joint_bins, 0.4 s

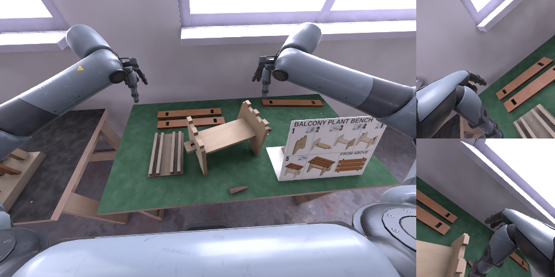R joints 56 76 -49 114 60 -69 54, 627 -249 1102, 1 0 -100, 100 0 1, 96, tips 17 -13 122, 29 106 123, 6 107 125, -18 107 121. L joints 49 70 -39 113 57 -76 51, 629 248 1103, 0 -1 -100, -100 0 0, 71, tips 17 13 122, 29 -105 123, 6 -44 75, -13 -40 67. Torso joints 697. Base. Camera 123 -3 1442, 59 -3 -81, -6 -100 0

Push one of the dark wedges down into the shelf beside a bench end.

128 128 128 128 127 127 130 255 128 128 128 128 128 128 128 128 128 128 128 128 128 128 128 127 129 129 126 188 128 128 128 128 128 128 128 128 128 128 128 128 128 149 126 91
